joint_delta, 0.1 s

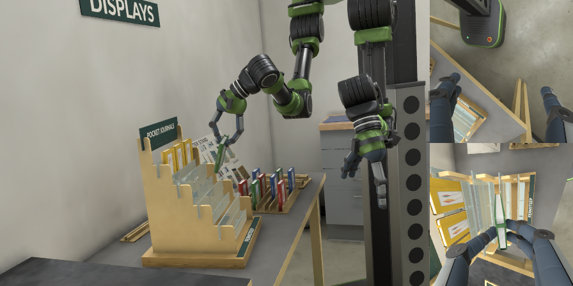R joints -52 36 82 -56 -95 -122, 558 170 324, 27 -15 -95, -87 39 -31, 9, tips 0 -13 145, 12 13 146, -12 13 147. L joints 49 -6 129 -16 -103 -145, 281 463 206, 0 -26 -97, -1 97 -26, 126, tips 0 75 145, 12 -74 147, -12 -74 147. Torso joints 662. Base. Camera 793 1304 504, -18 -97 -16, -97 20 -11

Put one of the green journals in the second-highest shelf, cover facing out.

R522595341547571583491t500510496i500491496m500492496 L500500501500500500500 B500500500
